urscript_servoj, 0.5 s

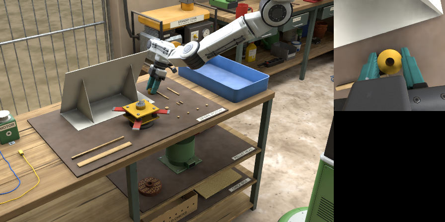R joints -45 53 73 59 -26 -86 -96, 893 189 30, 5 40 -91, 99 -11 0, 38. Torso joints 581. Base. Camera -528 1188 903, 68 -53 -50, -62 -79 -1
servoj([-0.7802, 0.9294, 1.2687, 1.0315, -0.4582, -1.5057, -1.6790])
rq_move(151)
set_torso([0.581])
set_base([0.000, 0.000, 0.0000])

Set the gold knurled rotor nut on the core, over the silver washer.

servoj([-0.8935, 0.9257, 1.3074, 1.2664, -0.4644, -1.6283, -1.7276])
rq_move(179)
